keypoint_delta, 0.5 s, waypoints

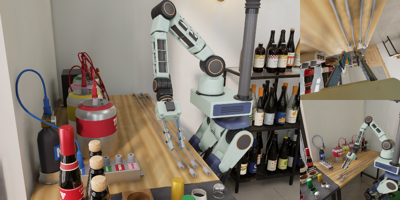R 102 482 1000, 17 64 -75, 97 0 23, 31. Base. Camera 551, 0 29 96, 100 0 0

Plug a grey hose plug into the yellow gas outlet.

R501514496499500500499501500 B500500500
